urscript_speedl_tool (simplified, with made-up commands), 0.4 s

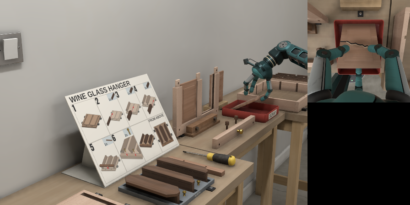R 456 466 1860, -30 93 21, 88 19 43, 66, tips 0 -36 153, 31 18 153, -46 26 152. Base. Camera 574, 0 26 96, 100 1 0

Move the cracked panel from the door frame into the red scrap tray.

speedl(in_tool([-0.034, 0.022, 0.052, -0.04, -0.06, 0.00]), a=5)
rq_move(111)
set_thumb([0.000, -0.019, 0.000])
set_index([0.018, 0.010, 0.000])
set_middle([-0.014, 0.007, 0.001])
set_base([0.000, 0.000, 0.000])
